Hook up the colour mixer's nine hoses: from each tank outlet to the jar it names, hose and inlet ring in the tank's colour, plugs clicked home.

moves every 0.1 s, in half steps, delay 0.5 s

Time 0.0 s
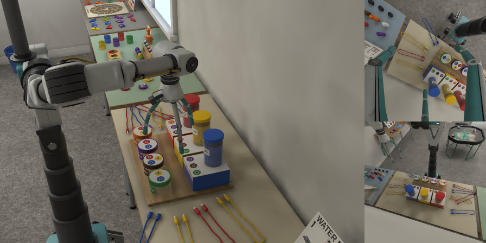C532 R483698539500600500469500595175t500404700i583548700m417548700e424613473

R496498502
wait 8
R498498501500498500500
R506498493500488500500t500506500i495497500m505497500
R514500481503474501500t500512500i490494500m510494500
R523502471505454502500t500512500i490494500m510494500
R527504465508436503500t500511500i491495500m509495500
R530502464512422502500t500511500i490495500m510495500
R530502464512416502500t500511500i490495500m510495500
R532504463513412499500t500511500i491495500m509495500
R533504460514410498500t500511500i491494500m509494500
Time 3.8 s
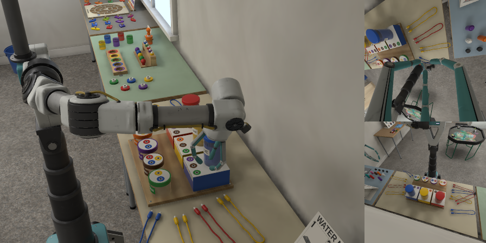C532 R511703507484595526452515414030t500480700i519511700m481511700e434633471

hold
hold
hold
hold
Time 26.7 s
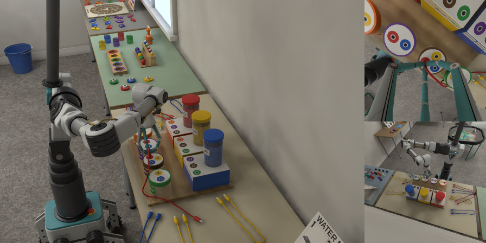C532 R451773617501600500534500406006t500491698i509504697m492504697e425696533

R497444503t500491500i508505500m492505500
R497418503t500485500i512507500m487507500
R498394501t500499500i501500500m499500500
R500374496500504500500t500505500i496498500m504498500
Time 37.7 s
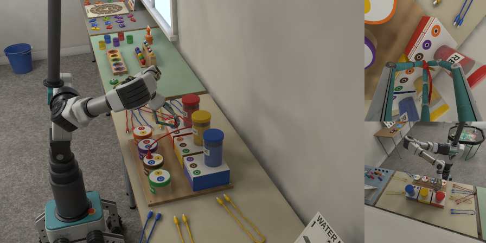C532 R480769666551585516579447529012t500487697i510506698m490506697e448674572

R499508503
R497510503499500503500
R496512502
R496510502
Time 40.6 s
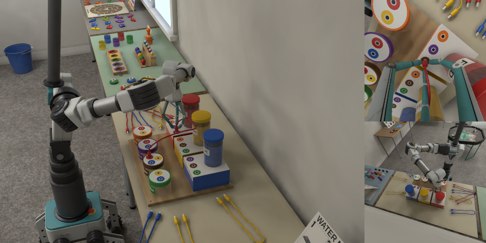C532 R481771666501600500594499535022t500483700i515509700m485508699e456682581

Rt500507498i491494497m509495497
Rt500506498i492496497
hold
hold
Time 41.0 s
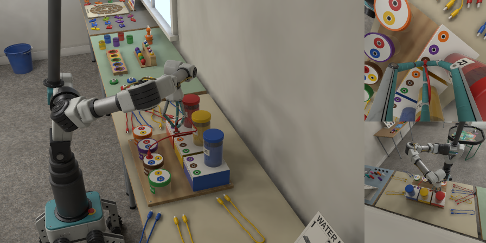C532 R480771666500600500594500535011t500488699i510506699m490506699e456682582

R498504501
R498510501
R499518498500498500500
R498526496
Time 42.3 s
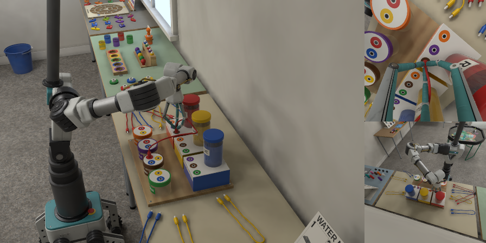C532 R481773666501600501593499536006t500491698i508505698m492505698e456683581

R496486502t500502500i495498499m504497499
R497480503t500496501i501501501m498501501
R494476502t500489501i509506501m491505501
R494472502t500494501i505503501m494503501
R494460502t500492501i508505501m490506501
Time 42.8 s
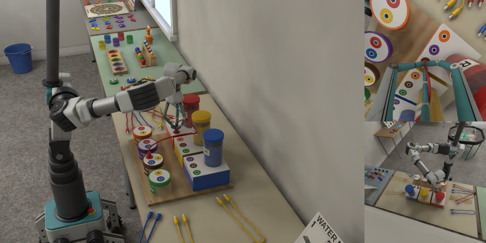C532 R481773666501600501593499535006t500491698i509505697m492505698e456683581

R497444503t500491501i509505501m488507501e494490496
R499414503t500486500i513507500m482511500
R498388501m484510500
R496366502502500495500i505503500m489507499
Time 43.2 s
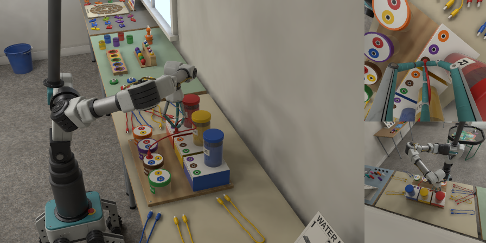C532 R481771666500600500594500535011t500487699i510506698m490506699e456682582

R494352500503500492500e468450492
R492348501505500487500m504498500e464450487
R493346499507500486500m508496500e462452488
R494346500506500484500m508496500e460448493
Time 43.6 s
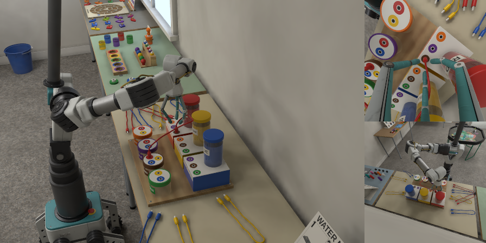C532 R481762666500600500594500535041t500474700i522513700m475514700e454679581

R493352494507502486500t500502500i497499500m501500500e462454492
R493382468508510492500t500508500i493496500m503498500e464472472
R495422435511520500500t500510500i491495500m507495500e467496442
R498478397514536507500t500504500i496497500m509494500e469528405
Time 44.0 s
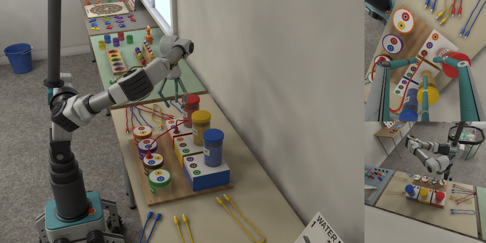C532 R481738666504600502594495535056t500469699i527516700m465520699e449670580

R499522373515548511500m504497500e469556379
R497552363517554515500t500506499i492496498m505497499
R497566363518556516500t500502500i498499500m501500500
R496572365516554517500t500503499i496498499m504498499
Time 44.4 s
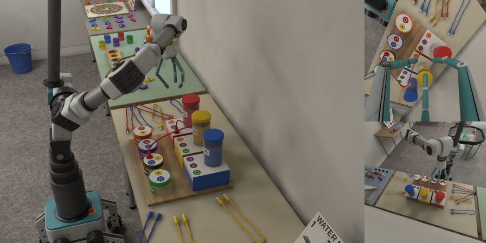C532 R480714665512599507593486533047t500472699i525514700m471517699e441661578

R497574367514552518500t500509497i488493496m514492496
R495576370511548517500t500499500i501500500m499500500
R495576370511546517500t500505500i495497499m505497499e445606410
R496580372510544518500t500494503i509505503m493504503
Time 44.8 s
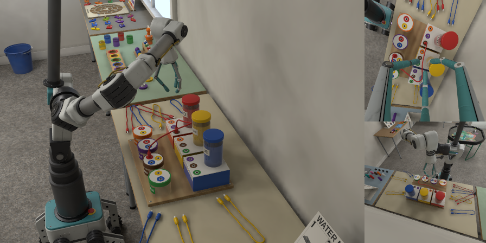C532 R480714645510599513599489508033t500477699i519511699m479512699e436668559

R496580372510544518500t500497501m497502502
R496582372510542518500
R496580372508542518500
R496584372508542520500
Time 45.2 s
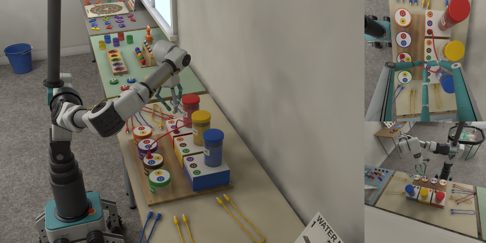C532 R480726622505598521597500476012t500486697i509505697m489506696e426683539

R497584373507542521500
R498586375507544521500
R496586376507544521500
R497588378507544523500
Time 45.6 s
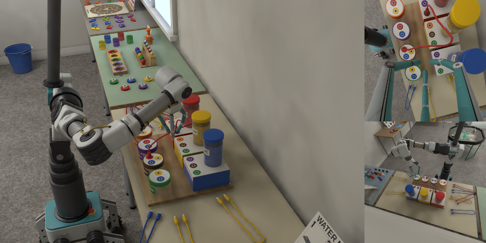C532 R480740600501596526587513452027t500480699i517510699m483510699e416701526

R497590378506544526500
R497592380506544526500
R496594382504540524500
R495594394501534519500e490508496
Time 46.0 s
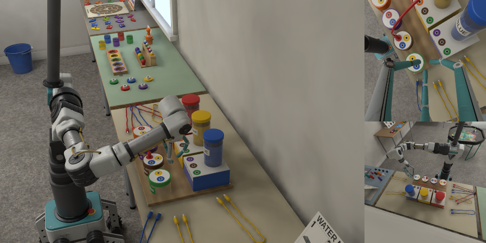C532 R480755578496595532570526433028t500480699i518510699m482510700e406716520

R496588406502526514500
R496576428499518509500
R497564445500512506500
R497550467499506503500
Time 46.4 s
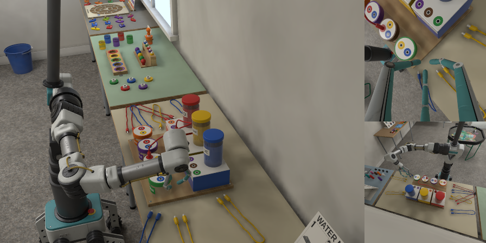C532 R479771557491592539545538419028t500480699i518510699m482510700e399726518

R497536482
R497520493
R497510499
hold
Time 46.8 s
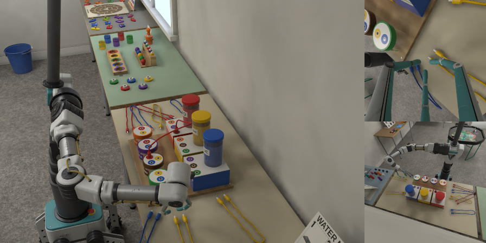C532 R479787540489590542526544414028t500480699i518510699m482510700e397728517

hold
hold
hold
hold
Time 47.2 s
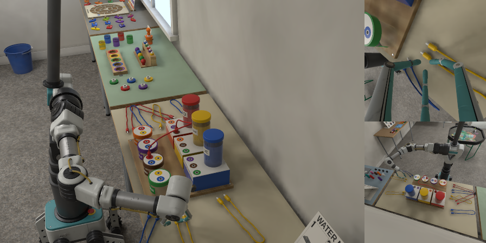C532 R479794536488590542524544413028t500480699i518510699m482510700e397728517

R497496503
hold
R495496504
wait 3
R507510517
R516522528500502500500
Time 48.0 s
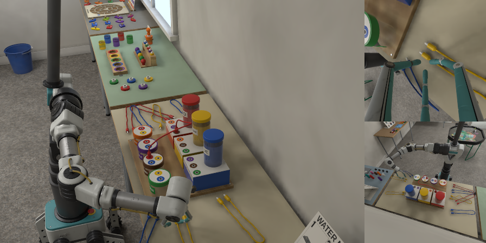C532 R479795536489590542524544413028t500480699i518510699m482510700e398728517

R516532528
R508532518
R499526507
R497518503
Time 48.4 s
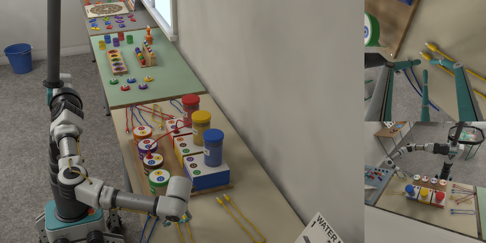C532 R479795536489590542524544413028t500480699i518510699m482510700e397728517

R496508506
R495504509
R494502511
R493502514t500501500i499500500m501500500
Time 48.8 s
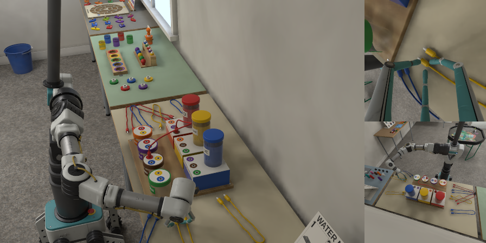C532 R482801540489590542523544413028t500480699i518510699m482510700e400726518

R493504514505500502500t500503500i495497499m505497499
R492504512510500504500t500506498i491495497m509495497
R493506509517500504500
R494504507519500505500t500504499
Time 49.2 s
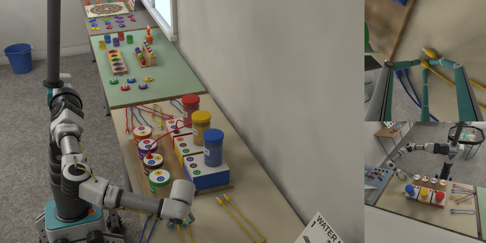C532 R482802540489590542523544413027t500480699i517510699m483510699e400726518

R493502505519500505500t500503500i495496499
R493502505517500504500t500504500i494495498m505497499
R493500505512500502500t500506499i492494497m508496498
Rt500508498i490494496m510495497
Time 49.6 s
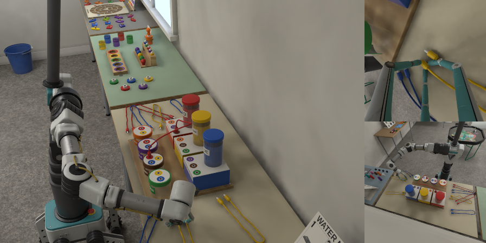C532 R481802542488588546522547415018t500482698i512508698m488507698e401726518

Rt500510497i488493495m511494496
R495498504t500510497i487492495m512493495
Rt500510497i486491495m513493495
hold
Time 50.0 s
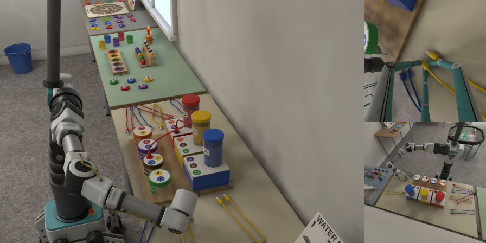C532 R481803543486582555521557421016t500484698i512507698m489506698e404724519

hold
R495476504t500514496i482489492m517490493
R495448504t500515495i480488491m519490492
R497410508t500515495i479487490m520489491
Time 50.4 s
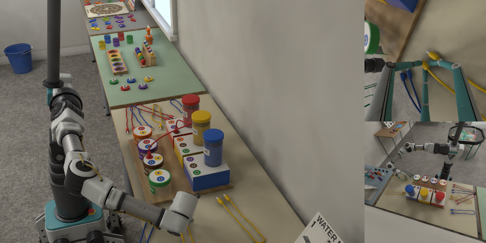C532 R481803544486581557521559422014t500485698i511507698m490506698e404724519

R496382512t500516495i477487490m521489491
R499362518498500494500i476486489m522488490
R501350523497500488500t500518494i475485488m524487489
R502344525493498479500t500518493i474484487m525487488
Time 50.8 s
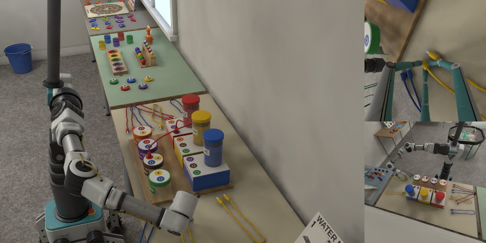C532 R481801544486581557521558422013t500486697i511507698m490506697e404724519

R502342530493498473500t500519493i472484486m526486487
R503344533490496465500t500520492i471483485m528485486
R502344536488494462500t500521492i470482484m529485485e499488498
R503344538486492456500e502482499
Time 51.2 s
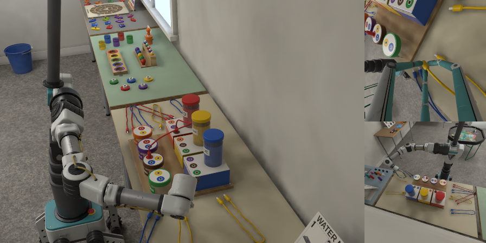C532 R482782546488582556522557421013t500486698i511507698m490506697e401725518

R503344538485490454500e506474500
R505346539484490452500
R505348539482488451500
R506348541478488448500
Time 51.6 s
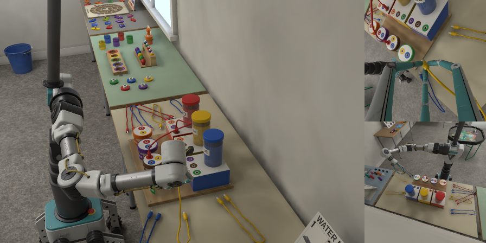C532 R484756550502585552532549419012t500487697i511507698m490506697e399727518

R504348540478486446500
R501348539474486444500
R499350535472486442500
R499360529467484442500i469483484m529485485
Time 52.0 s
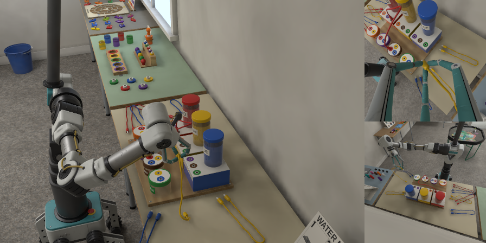C532 R486730556523587545547530417012t500487697i511507698m491506697e400723518

R499374518468482448500
R502410504469480461500
R502444495474480474500
R504472488478480483500
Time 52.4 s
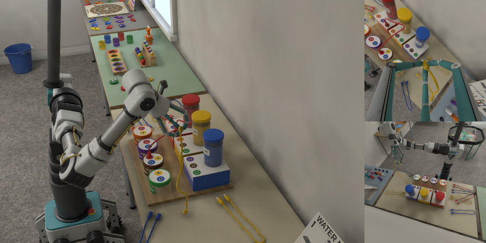C532 R489704562547581536559501419012t500487697i511507698m490506697e403716519

R503488486480480489500t500523491m529483485
R501496487479478491500
R501500487479478491500
R501502487479478491500i470482485
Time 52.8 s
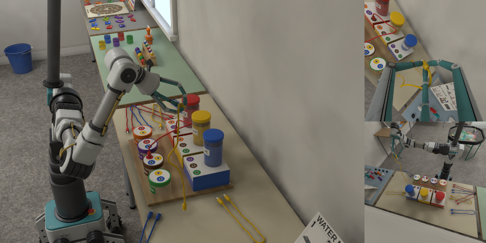C532 R491684563565571527563469429012t500487697i511507698m490506697e404708520

R500502485479480491500
R500504485479480491500
R500506485479480491500
R500512485479478491500
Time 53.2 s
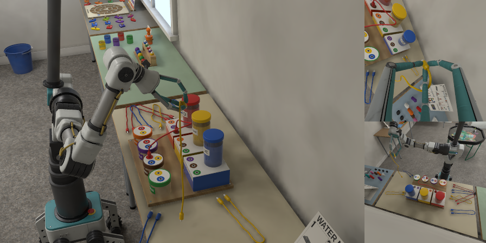C532 R492682561566570527569457442012t500487697i510507698m490505697e404707520

R498520486478478494500
R496544495478478494500
R494570511476478495500
R489594541477478497500
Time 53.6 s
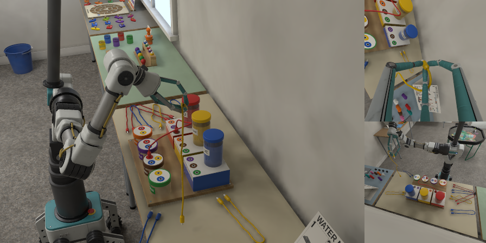C532 R492683558567570527573447457012t500487697i510507698m490505697e403708519

R484606572476478499500e478566490
R478604598476480499500
R474598615476480499500
R474588626478480500500
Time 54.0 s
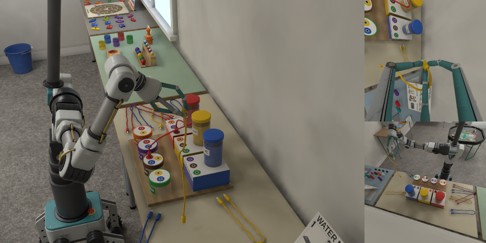C532 R493688556566570526575439474012t500487697i510507698m490505697e403711519

R477582631479478502500
R478578635479478502500
R478576635479478502500
R482580633481478501500
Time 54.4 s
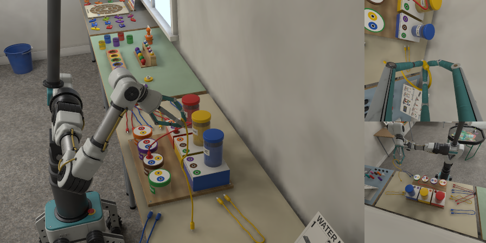C532 R490706568564573524576436492012t500487697i510507698m490505697e400722518

R487584629484480502500
R493592622487486505500
R496600614488490507500
R500612604492494508500e559436538
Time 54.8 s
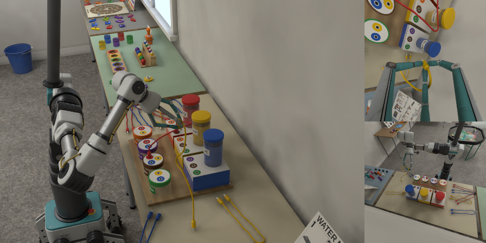C532 R486721590561576521576436510012t500487697i510507698m490505697e401721518

R505618595494496507500e565446542
R509614585498498505500e570460549
R511604578
R511582569
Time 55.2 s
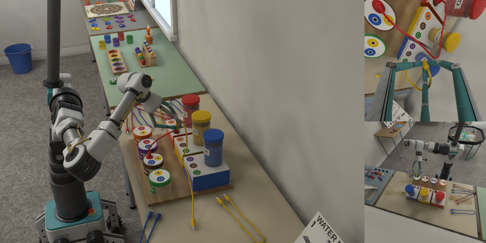C532 R485737611558579519576439524012t500487697i510507698m490505697e407710521

R510562561
R509540548500500500500
R505524537
R501512523
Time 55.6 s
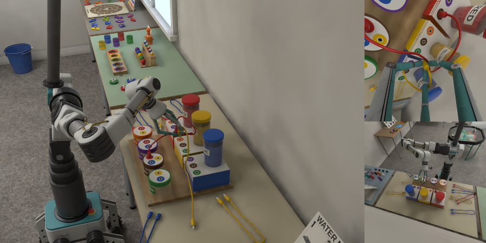C532 R486757627554582517578444528012t500487697i510507698m490505697e419697529

R501504513
hold
hold
hold
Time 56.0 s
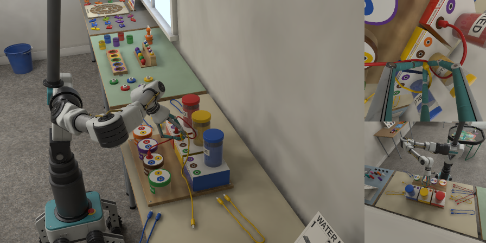C532 R488768637554583517578444528012t500487697i510507698m490505697e430691539

hold
hold
R501500502496500506500
R503504503493500514500
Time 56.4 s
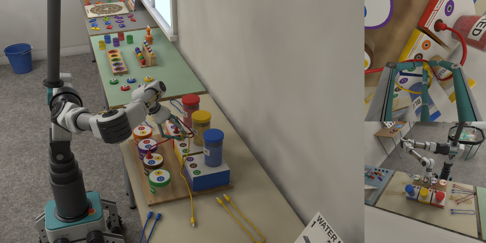C532 R488769639554583517578444528012t500487697i510507698m490505697e433689542

R506506504491500519500
R504508505491500519500
R501508502
R499510503
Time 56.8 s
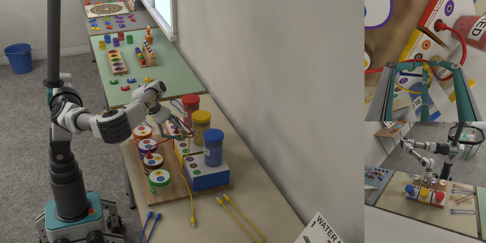C532 R488769639553583517578444528012t500487697i510507698m490505697e433689542

R498510501
R496510502
R496510502
R496510502
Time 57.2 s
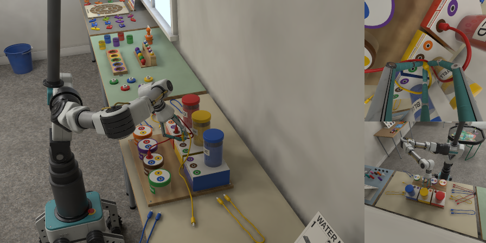C532 R489771639545589513583454531012t500487697i510507698m490505697e436687545

R498510501
R498512501
R498514501
R498516501e503516497
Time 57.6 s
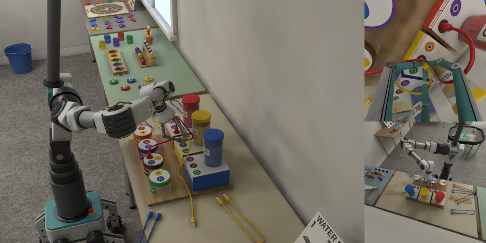C532 R489773639544589512584455531012t500487697i510507698m490505697e437687546

R498514501e502516495
R500512500e501512497
R500510500e501510497
Re501510497
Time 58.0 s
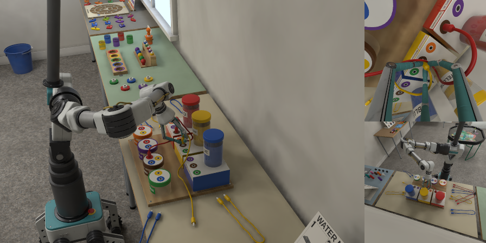C532 R489775639544589512584455531012t500487697i510507698m490506697e437687547

R500510500
hold
hold
hold
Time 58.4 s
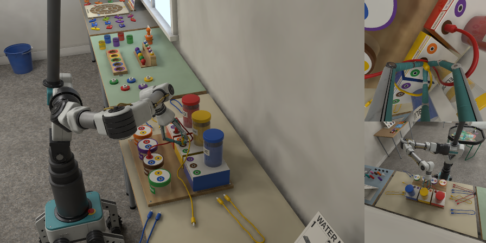C532 R489776639544589512584455531012t500488696i510508698m490506697e437688546

R498502501t500518494i475482488m526485488
R498496501499500503500t500507499i488490495m512492496
R503486503494500522500t500496503i502498501m498501501
R510476504488500544500t500493503i507501502m494503502
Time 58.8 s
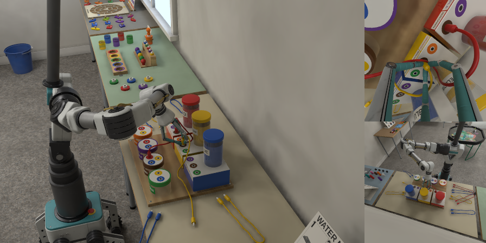C532 R489776639544589512584455531012t500488696i510509698m490506697e437689546

R516468508484500561500t500493502i507502502m493504502e545484561
R515464511483500563500t500497501i505501501m496503501e553486575
R511468511487500551500t500501500i500500499m498502501e545496561
R505478507492498534500t500504500i496498500m502500500
Rt500504499i495498499m505498499
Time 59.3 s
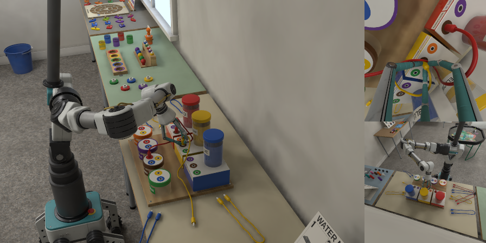C532 R489775638538592510586461532015t500485699i511508699m488506698e438688547

R498496501t500511496i486492495m515492494
Rt500519493i477487490m524487490
Rt500519492i477487489m523487489
R496502502t500514495i483491493m518490492
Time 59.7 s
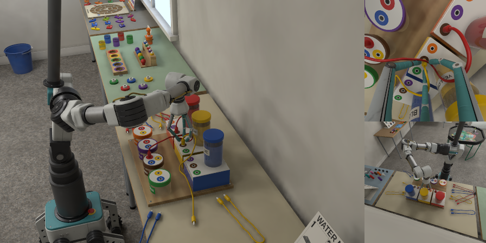C532 R489771639505600501594495534024t500482700i516509699m484509700e445685558

R497508499t500510497i487493495m514492495
R497516499t500511497
R498526496t500505499i494497498m507496498
R498532494t500502500i498499500m503498500
